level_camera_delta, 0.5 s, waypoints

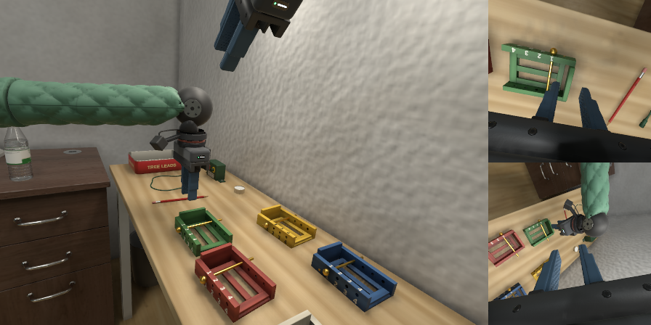R -29 -48 374, -36 69 63, -32 -72 61, 28. L -112 256 575, -1 100 0, -57 -1 82, 31. Camera 350, 3 28 96, 100 -10 0

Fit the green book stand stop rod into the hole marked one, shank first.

R501500500499501499500 L500440500500500500500
